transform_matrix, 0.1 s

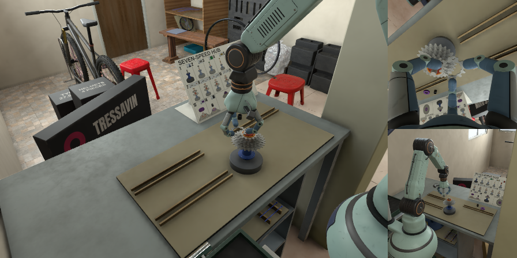R 432 57 1003, 0 0 -100, 86 50 0, 44, tips 0 -31 133, 27 14 132, -25 14 132. Base. Camera -4 570 1490, 65 -50 -58, -63 -77 -4
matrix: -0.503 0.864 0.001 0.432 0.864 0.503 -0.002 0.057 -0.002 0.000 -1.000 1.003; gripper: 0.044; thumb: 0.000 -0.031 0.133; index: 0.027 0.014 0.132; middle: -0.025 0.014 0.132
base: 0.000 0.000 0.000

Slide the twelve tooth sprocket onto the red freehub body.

matrix: -0.517 0.856 0.001 0.433 0.856 0.517 -0.012 0.015 -0.011 -0.005 -1.000 0.994; gripper: 0.029; thumb: 0.000 -0.023 0.129; index: 0.015 0.009 0.126; middle: -0.014 0.007 0.126
